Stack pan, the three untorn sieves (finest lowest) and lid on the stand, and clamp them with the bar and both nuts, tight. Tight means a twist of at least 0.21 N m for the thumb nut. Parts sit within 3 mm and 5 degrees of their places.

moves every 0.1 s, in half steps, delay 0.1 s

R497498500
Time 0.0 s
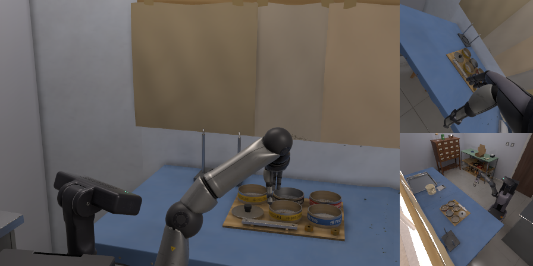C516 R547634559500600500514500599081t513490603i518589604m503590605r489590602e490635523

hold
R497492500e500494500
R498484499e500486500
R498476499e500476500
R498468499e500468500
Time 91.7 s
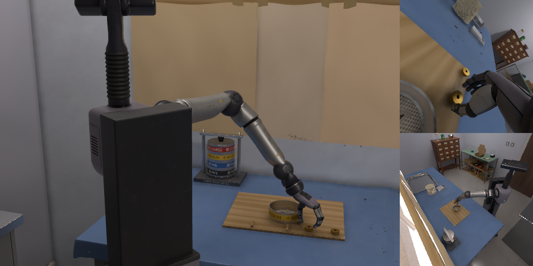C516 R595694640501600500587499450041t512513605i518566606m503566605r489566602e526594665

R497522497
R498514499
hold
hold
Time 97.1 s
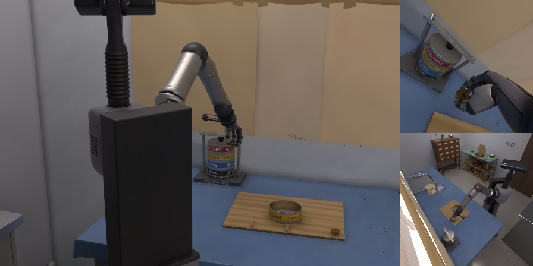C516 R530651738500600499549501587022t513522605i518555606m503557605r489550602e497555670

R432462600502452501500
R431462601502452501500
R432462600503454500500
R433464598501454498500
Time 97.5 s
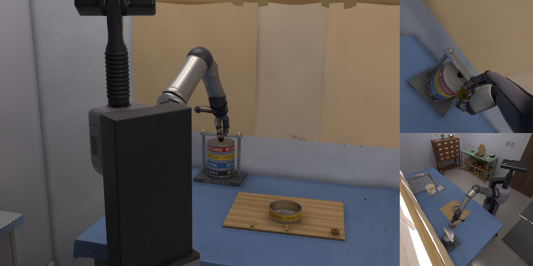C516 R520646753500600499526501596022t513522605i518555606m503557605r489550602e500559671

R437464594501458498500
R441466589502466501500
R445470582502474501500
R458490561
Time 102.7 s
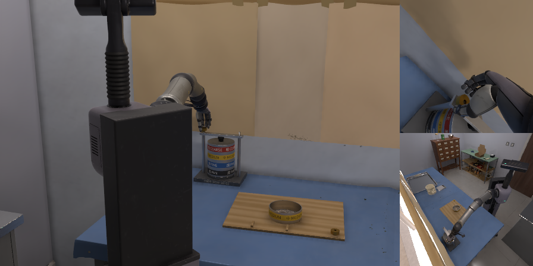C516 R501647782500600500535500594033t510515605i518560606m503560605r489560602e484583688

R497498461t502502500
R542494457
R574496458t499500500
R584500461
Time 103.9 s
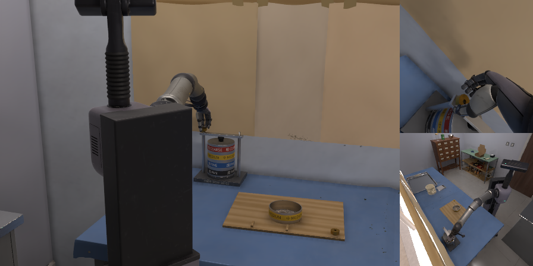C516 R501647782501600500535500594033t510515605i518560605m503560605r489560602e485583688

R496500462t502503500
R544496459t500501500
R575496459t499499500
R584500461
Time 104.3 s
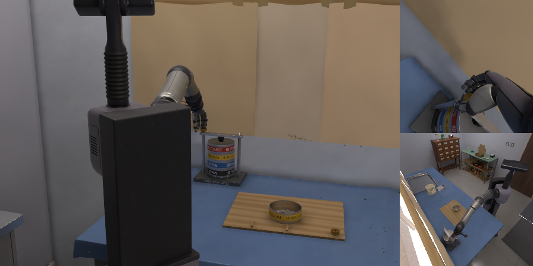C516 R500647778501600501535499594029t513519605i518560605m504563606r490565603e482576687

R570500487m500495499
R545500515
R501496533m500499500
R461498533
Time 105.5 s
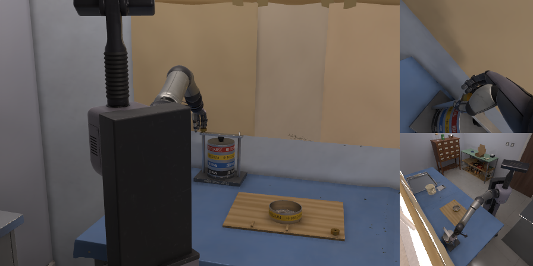C516 R502647778500600501535499594030t513519604i518560605m504564606r490563602e485575686

R562500462
hold
Ri499496499
hold
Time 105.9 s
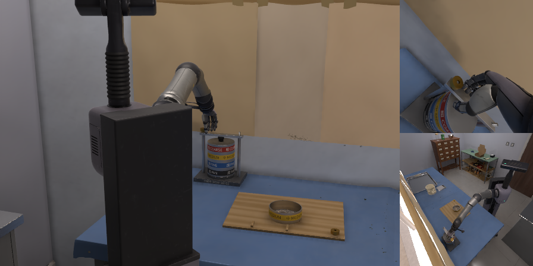C516 R510647773500600500535500594029t513518604i518560605m503560605r489560602e489572684

R500500500
Ri500501500
R505498510
R511496530
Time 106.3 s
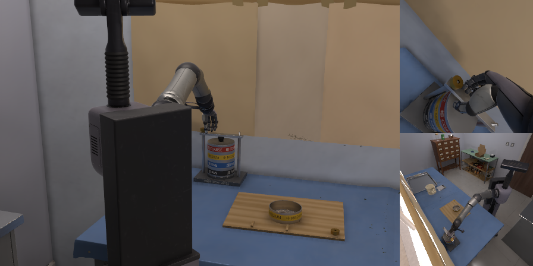C516 R510648774500600500536500593029t513518604i517560605m503560605r489560602e490573684

R500498543
R473498537
R444498531
R424496529
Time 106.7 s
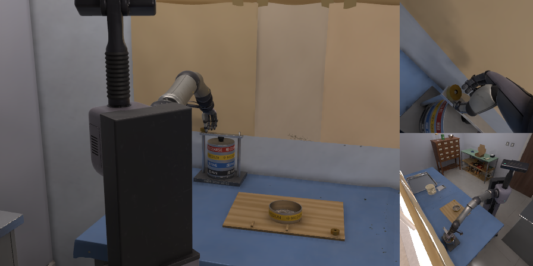C516 R509648780501600500536500593030t512517604i517560605m503560605r489560602e489580687

R420496518t503503500
R430498492t506507500
R469500468e496442483
R523496459t501501500e527450481
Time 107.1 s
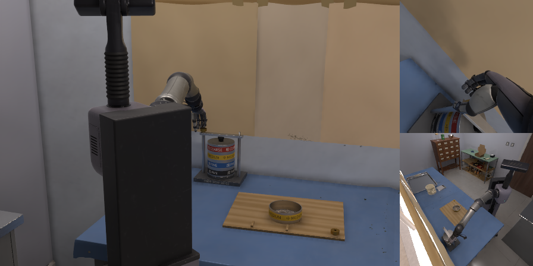C516 R497648782501600500535500594029t513518605i517560605m503560605r489560602e482582688

R562494459e547468480
R582498457
R577500472r500495499
R558500503m500495499r500499500
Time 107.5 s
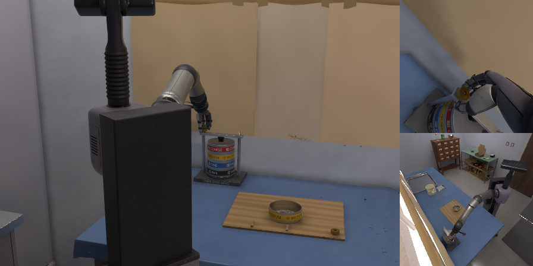C516 R505647776500600501535499594032t513519605i518565605m504562606r489561602e487574685

R525498527i499494500
R480500533i500498500
R446500532m500501500
R424498532m500501500
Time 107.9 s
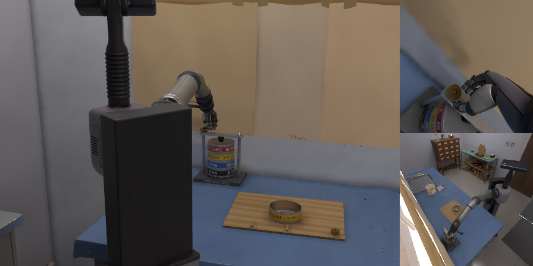C516 R508648780501600499536500593031t510517605i517560605m504560605r490560602e489581687

R420496518t503502500
R430498492t506507500
R471500467
R523496459t501501500
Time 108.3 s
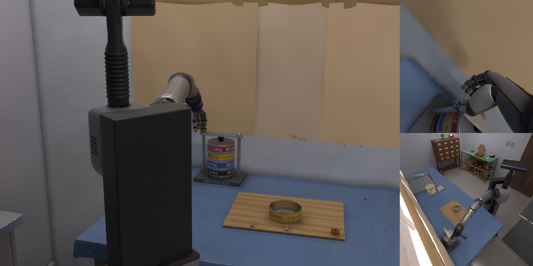C516 R497648782501600500535500594030t513518605i518560605m504561605r490560602e483582688

R562494459
R585500457
R577500472r500495499
R560500501m499495499
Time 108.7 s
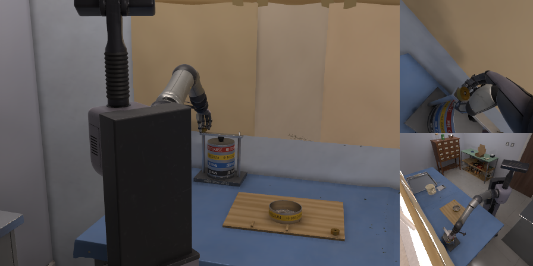C516 R507648776500600500535500594032t513518605i518565606m504562605r490561602e489574684

R523498525i499494500
R478498534i500498500
R446500532
R424498532i500501500
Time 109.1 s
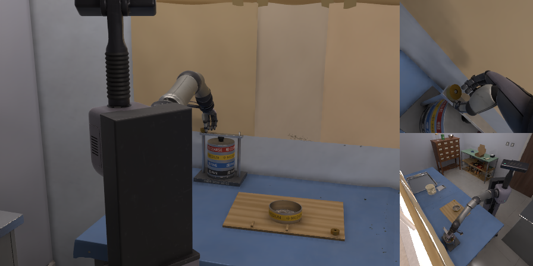C516 R509648779501600500536500593029t512518605i518559605m503560605r490560602e490580686

R423496518i500501500
R430498492t506507500
R472502468
R523496459t500501500
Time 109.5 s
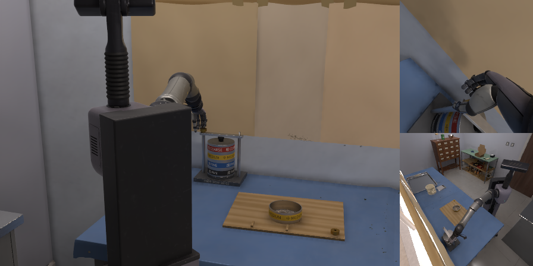C516 R497648782501600500535500594030t513518605i518560605m503560605r490560602e483582688

R562496459
R585498457
R579500470r499495499
R560500501m500495499r500499500
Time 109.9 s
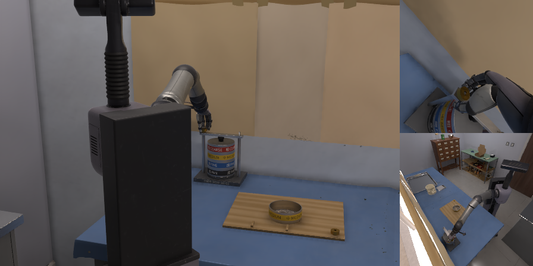C516 R505648776500600501535499594032t513519605i518565606m503562606r490561602e487575685

R522498527i499494499m500499500
R478498534i500498500
R444498534
R426498531
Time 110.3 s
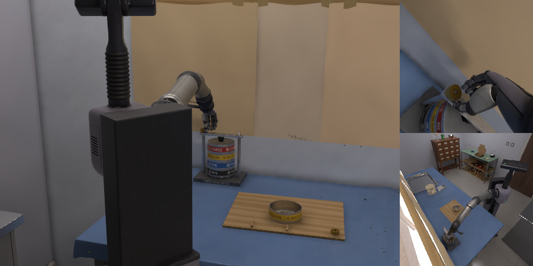C516 R508648780501600499536500593031t509516605i518560605m503560605r490560602e489582687

R422496517
R430498492t507507500e474468496
R469502468t503505499e496444486
R523496459t501502500
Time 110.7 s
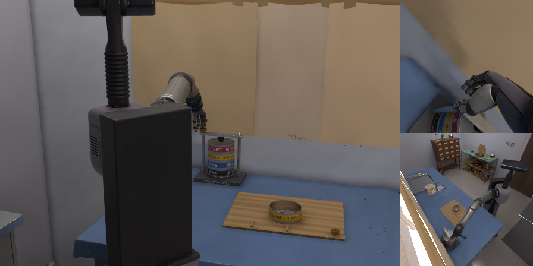C516 R497648781501600500536500593029t513518605i518560606m503560605r490560602e483582688

R562496459
R582498457t499499500r499497499
R575500459r499495499
R549500468m500495499
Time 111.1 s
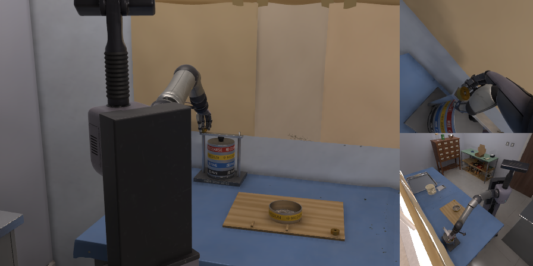C516 R507648775500600500535499594032t513519605i519566606m503561606r489561602e490574684

hold
Rr500501500
Rr500501500
Rm500501500
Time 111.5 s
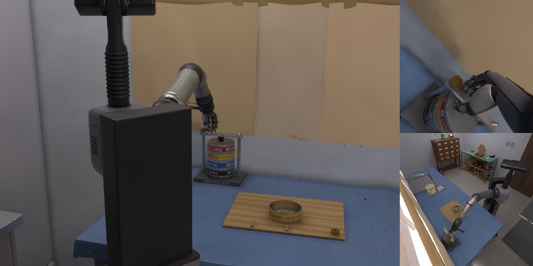C516 R510648773501600500535500593029t512518605i518560606m503560605r489561602e492573683

hold
hold
R506496521
R508498539
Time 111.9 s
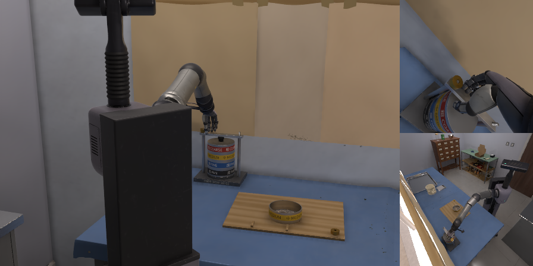C516 R510648773500600500536500593029t512518605i518560606m503561605r489561602e492573683

R489498543
R460498534
R431496530
R418496527
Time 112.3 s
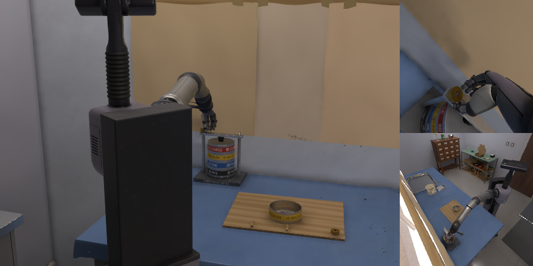C516 R508648780501600499536500593032t509516605i518560606m503561605r489561602e490581686

R424496505t506505500
R446500480t506508500
R499500462t502503500
R545496457
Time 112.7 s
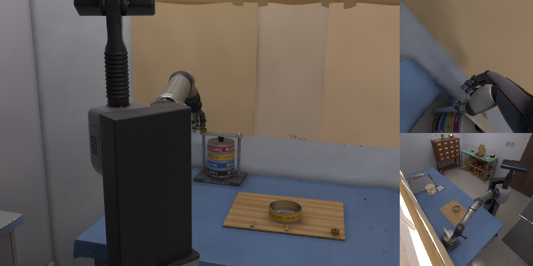C516 R496649781501600500535500594029t513519605i518560606m503561605r489561602e484581688

R574496458t499499500r500499500
R584498461
R567500487m499495499r500497500
R545500515r500499500
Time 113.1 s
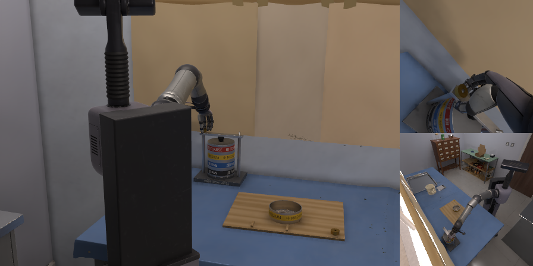C516 R508648775500600500535500594031t513519605i518563606m503561605r489561602e491575684

R501498533
R461498533
R433498532
R423496528
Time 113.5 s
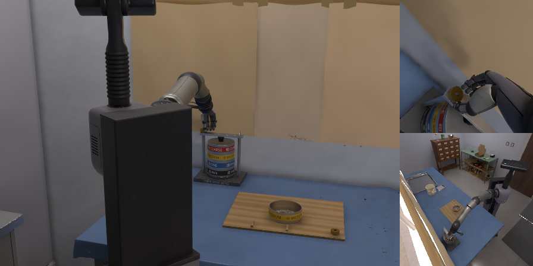C516 R506648780501600499536500593033t507515605i518560606m503560605r489560602e489582687

R425496507t506504500
R446500480t506508500
R497500461t502503500
R544496456t500501500
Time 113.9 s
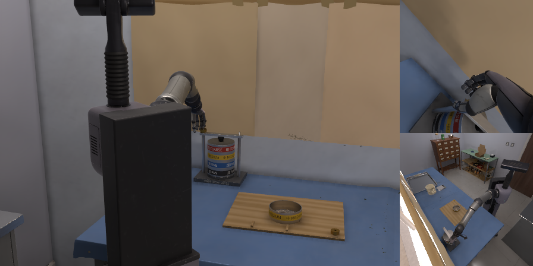C516 R496649781501600500535500594029t513519605i518560606m503560605r489560602e484581688

R574496458t499499500e557474478
R582498460t499498500i500502500m500502500r500496499
R565500474m499497499r500497499
R534500498t500497500i498498499m500499499r500502500
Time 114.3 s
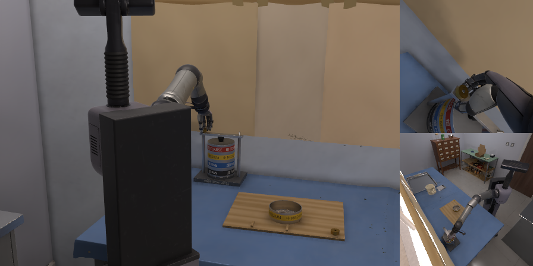C516 R507648775500600500535500594034t513518605i519566606m503563606r490561602e490574684

R489496519m500501500r500503500
R463500524
R463500518
Rt500499500
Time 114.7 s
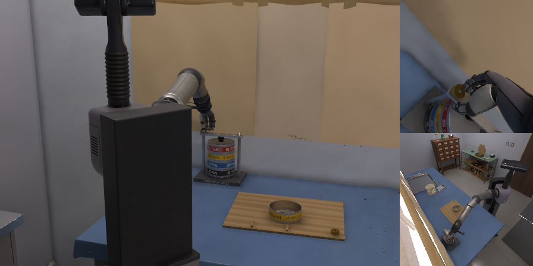C516 R506648778500600500536500593035t513516605i517563605m503563605r490564602e491578685

hold
hold
hold
R500496497500486500500
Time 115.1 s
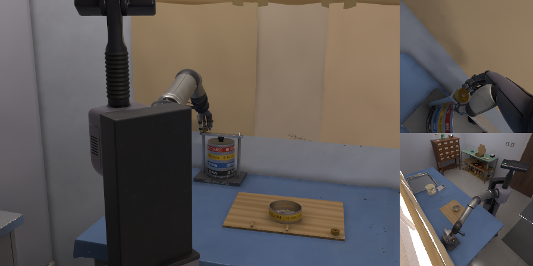C516 R504648779500600500536500593036t513515605i517563605m503563605r490564602e489579686

R498496496500470500500
R498496496500450500500
R498498496500434500500
R500498497500424500500
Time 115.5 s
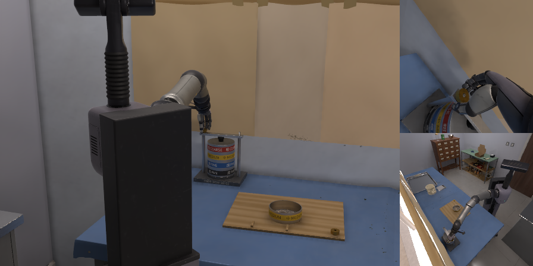C516 R504648778501600499518500598036t513515605i517563605m503563605r490564602e493580685

R501496496502426501500
R504496495502446501500
R503496497502470501500
hold
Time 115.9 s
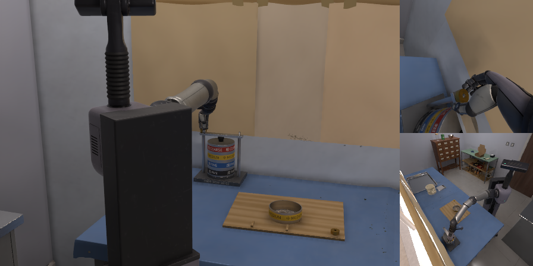C516 R504648778500600500479500598036t513515605i517563605m503563605r490564602e501589684

Rt500505500i500496500m500496500r500496500
Rt500506500i500495500m500495500r500495500
Rm500495500r500495500
Rt500505500i500495500m500495500r500495500
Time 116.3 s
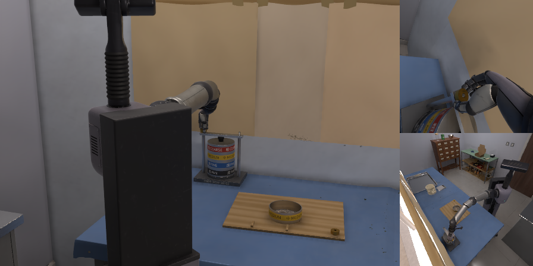C516 R504648778500600500477500597027t513519605i517559605m503559605r490560602e501590684

Rt500500499i500496500m500495500r500495500
Rt500501500i501500500m500499500r500495500
Rt501514496i500494498m500497498r500496500
Rt502527491i500487496m501494497
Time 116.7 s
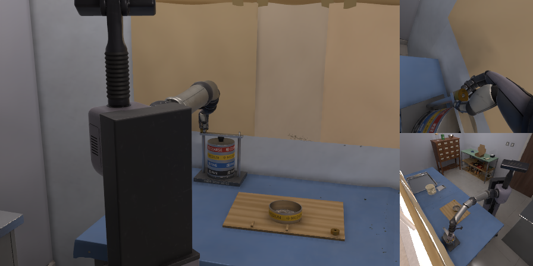C516 R504648779500600500477500597025t513520605i518558605m503557606r490554602e501590684

Rt504534485i499482494m501491496
Rt503532486m501491497
R497496497500502500500i499481493m500490496r500499500
R497496497500514500500
R497496497500526500500
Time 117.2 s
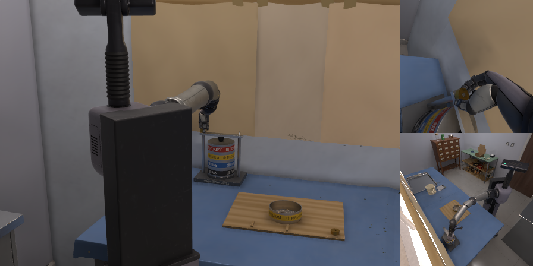C516 R505648778500600500478500598021t513523604i517557605m503556605r490552602e501589684

R497496497501540498500
R498496499501548498500
R498496499501552498500
R500496500500554500500t508531486
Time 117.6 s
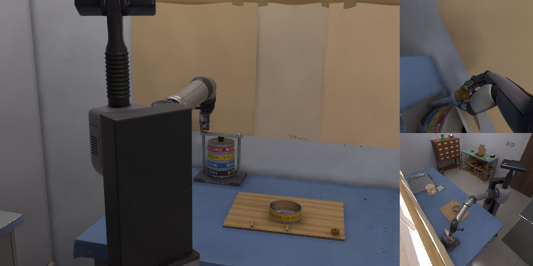C516 R504648778500600500496500600020t509524604i518557605m503557605r490552602e500584683

R500496500500556500500
R501496498500556500500t512531486m501489496
R501496498501556498500
R501496498501552498500
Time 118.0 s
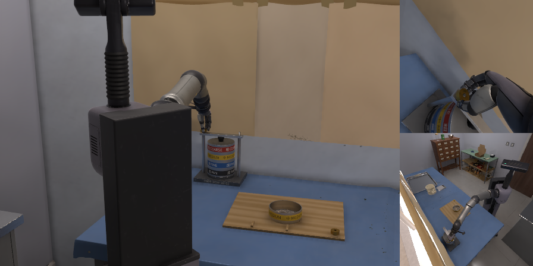C516 R504648778500600500531500595020t507524604i518556605m503557605r490552602e490579686

R501496498501538498500t514531486i498483494
hold
hold
R501496498500504500500t516532485
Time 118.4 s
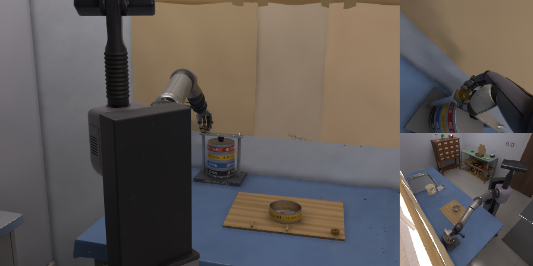C516 R504648779500600500549500587020t506524604i518555605m503557605r490552602e484579687

hold
hold
hold
R500496497t509517495i499491497m500495498
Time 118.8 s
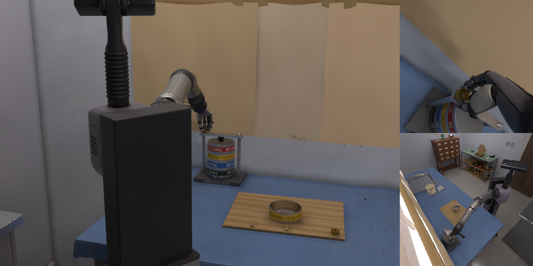C516 R504648778500600500549500587020t507523604i518556605m503556605r490552602e484579687

R500498497500500500500t499500500i500499500m500500501
Rt500499500i500501500m500502500r500502500
R498498496t501498500i500503500m500503500r500503500
Rt501497500i500504500m500504500r500505500
Rt503491500i500508500m500507500r500510500
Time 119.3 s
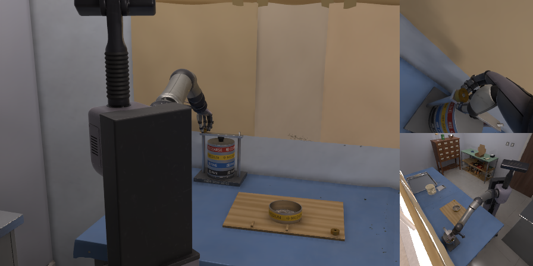C516 R504648778500600500549500587027t507520604i518559605m503560605r490555602e484579687

Rt504493500m500504500r500510500
Rt504496500i499503500
Rt503500500
R500488497
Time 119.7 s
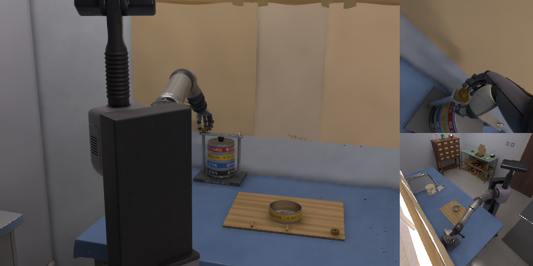C516 R504648778500600500549500587038t511514604i518564605m503564605r490564602e484579687

R500472497
R507462485500504500500t501500500m500501500
R520464467500508500500
R534478445500514500500
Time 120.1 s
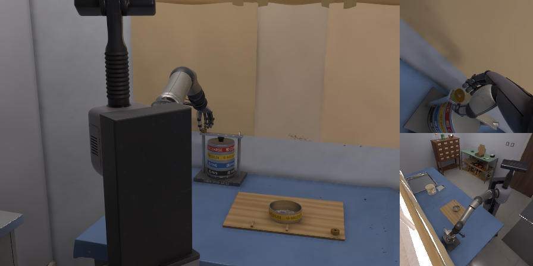C516 R505644777500600500551500586037t512514604i517564605m503564605r490565602e485574686

R549496428500520500500
R559510414500524500500e505442470
R567518405500526500500e501448472
R573524397500528500500e497456476
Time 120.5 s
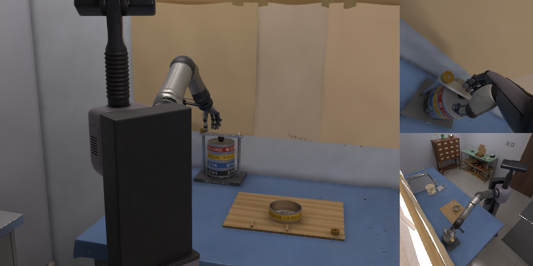C516 R513644766500600500559500580037t512514604i517564605m503565605r490565602e485566682

R577526392500530500500i500501500r500501500e493464481
R580528389498532499500e492474485
R583528389498534499500
R583528389498534499500
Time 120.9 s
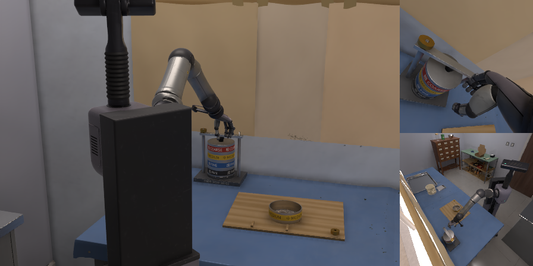C516 R526649749500600500572500569038t512514604i517565605m503565605r490565602e484560678

R583528389500532500500t500499500m500501500
R583528389500532500500
R583530389500532500500
R583530389500534500500
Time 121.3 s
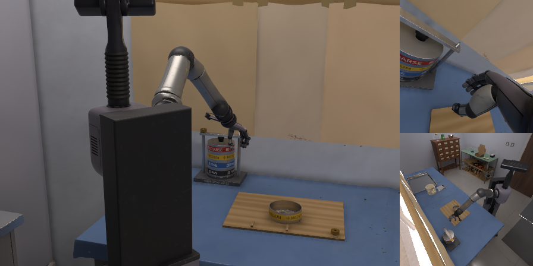C516 R540654730500600500584500554039t512514604i518565605m503565605r490565602e484558677

R583530389498532499500
R583530389498532499500
R583530389498532499500i500501500r500501500
R583530389500534500500
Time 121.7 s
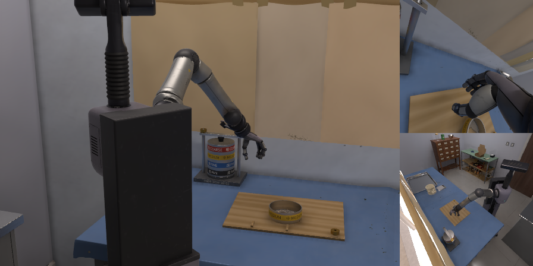C516 R556660710500600500594500535039t512514604i518565605m503565605r490566602e490561677

R583528392500534500500
R582528391500532500500
R582528391500532500500
R565524410498526499500
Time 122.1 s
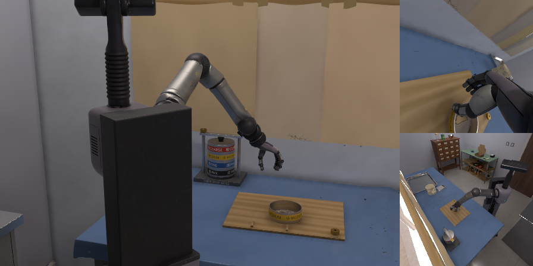C516 R568664694500600500598500519040t512514604i518566605m503565605r490566602e498563676

R539514446
hold
Re510500495
hold
